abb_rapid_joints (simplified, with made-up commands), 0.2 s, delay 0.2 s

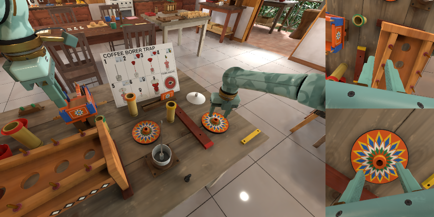R joints 98 33 -112 66 122 -83 62, 601 -272 69, 0 -1 -100, -11 -99 1, 60. L joints 121 58 -91 113 152 -127 40, 433 275 315, 0 0 -100, -87 -49 0, 22. Torso joints 290. Base. Head 0 45. Camera 166 0 548, 71 0 -71, 0 -100 0
T_ROB_R: MoveAbsJ [98.3,32.8,-111.6,65.9,121.9,-82.6,61.7], v10, fine, tool0;
T_ROB_R: g_MoveTo 60.3;
T_ROB_L: MoveAbsJ [120.9,58.3,-91.2,112.7,152.3,-126.9,40.4], v10, fine, tool0;
T_ROB_L: g_MoveTo 21.8;
Set_torso [290.3];
Set_base [0.0,0.0,0.0];
Set_head [0.0,45.0];

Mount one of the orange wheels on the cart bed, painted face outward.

T_ROB_R: MoveAbsJ [93.2,30.5,-110.9,59.8,120.1,-78.7,57.2], v150, fine, tool0;
T_ROB_R: g_MoveTo 52.0;
Set_base [-0.1,0.0,0.0];
